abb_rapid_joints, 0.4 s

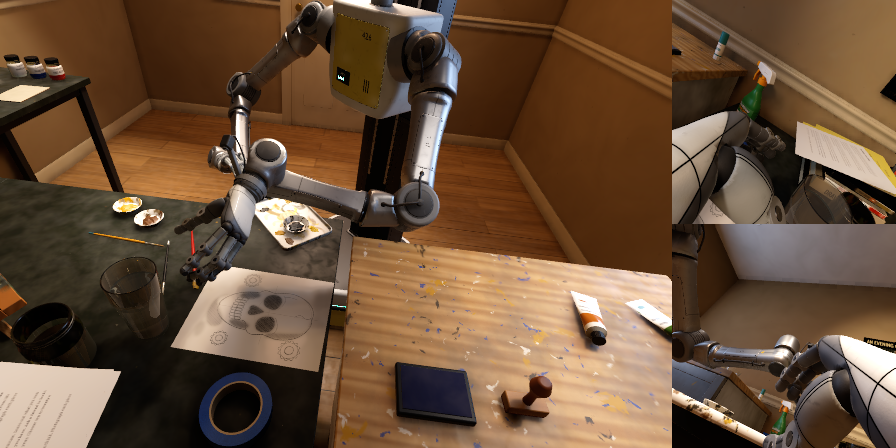R joints 29 42 -71 94 16 44 31, 500 -3 40, 10 93 -35, 13 34 93, 47, tips 13 19 134, 25 82 136, 6 82 136, -11 83 131. L joints 34 37 -38 99 -17 -79 149, 778 304 177, 89 -18 -43, -20 -98 0, 104, tips 9 10 133, 25 -112 135, 6 -113 135, -11 -113 131. Torso joints 652. Camera 880 789 609, -53 -57 -63, -77 63 8
T_ROB_R: MoveAbsJ [28.6,42.4,-71.3,93.9,16.3,44.5,31.0], vmax, fine, tool0;
T_ROB_R: g_MoveTo 47.1;
T_ROB_R: Set_thumb [13.4,19.0,134.0];
T_ROB_R: Set_index [25.2,82.4,135.8];
T_ROB_R: Set_middle [6.2,82.2,135.6];
T_ROB_R: Set_ring [-11.2,83.1,131.4];
T_ROB_L: MoveAbsJ [34.3,36.9,-37.8,98.5,-16.8,-79.4,148.7], vmax, fine, tool0;
T_ROB_L: g_MoveTo 103.7;
T_ROB_L: Set_thumb [8.8,10.0,133.1];
T_ROB_L: Set_index [24.9,-112.4,134.9];
T_ROB_L: Set_middle [6.5,-112.6,135.3];
T_ROB_L: Set_ring [-11.4,-113.2,131.3];
Set_torso [651.9];

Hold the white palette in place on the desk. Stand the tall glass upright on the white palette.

T_ROB_R: MoveAbsJ [31.6,35.3,-76.0,77.6,14.2,62.5,29.6], vmax, fine, tool0;
T_ROB_R: g_MoveTo 46.9;
T_ROB_R: Set_thumb [13.2,18.6,134.0];
T_ROB_R: Set_ring [-11.2,83.0,131.4];
T_ROB_L: MoveAbsJ [34.3,36.9,-37.8,98.6,-16.9,-79.5,148.6], vmax, fine, tool0;
T_ROB_L: Set_thumb [8.8,9.9,133.1];
T_ROB_L: Set_index [24.9,-112.5,134.8];
T_ROB_L: Set_middle [6.5,-112.5,135.3];
